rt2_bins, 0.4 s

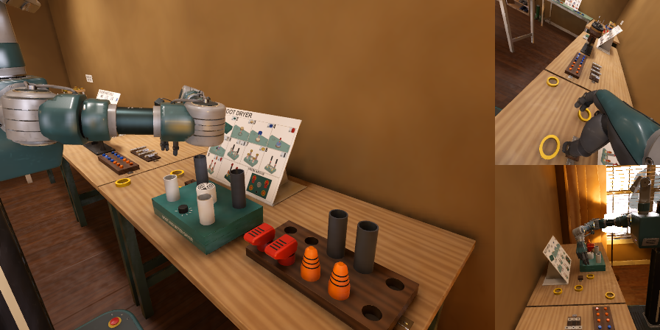R 452 74 162, -23 -1 -97, 5 100 -2, 70, tips 15 4 125, 24 89 126, 7 89 126, -10 40 66, -22 39 59. Base. Camera 1 -892 498, 60 71 -37, 75 -66 -5

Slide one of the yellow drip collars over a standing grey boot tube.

0 166 188 112 130 137 136 68 128 128 128 128 128 128 128 128 128 128 128 128 128 128 128 128 128 128
